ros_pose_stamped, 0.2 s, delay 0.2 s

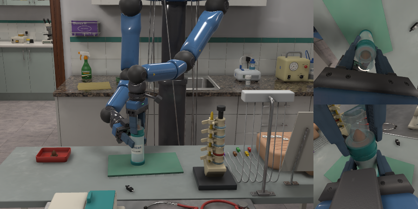R 560 -124 101, 67 68 -29, 71 -71 0, 51. L 560 -124 160, 0 0 -100, 92 -39 0, 50. Base. Camera 1847 41 634, -96 -7 -28, -7 100 1
right_pose: {position: {x: 0.5602, y: -0.1239, z: 0.1012}, orientation: {x: -0.743, y: -0.308, z: -0.548, w: 0.229}}
right_gripper: {position: 0.0509}
left_pose: {position: {x: 0.5598, y: -0.1240, z: 0.1602}, orientation: {x: -0.833, y: -0.553, z: 0.000, w: 0.002}}
left_gripper: {position: 0.0503}
base: {forward: 0.0000, left: 0.0000, turn_left: 0.000}

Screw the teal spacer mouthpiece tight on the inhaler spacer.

right_pose: {position: {x: 0.5589, y: -0.1234, z: 0.1019}, orientation: {x: -0.731, y: -0.339, z: -0.538, w: 0.248}}
right_gripper: {position: 0.0415}
left_pose: {position: {x: 0.5592, y: -0.1242, z: 0.1597}, orientation: {x: -0.990, y: -0.143, z: 0.001, w: 0.003}}
left_gripper: {position: 0.0404}
base: {forward: 0.0001, left: -0.0001, turn_left: 0.000}
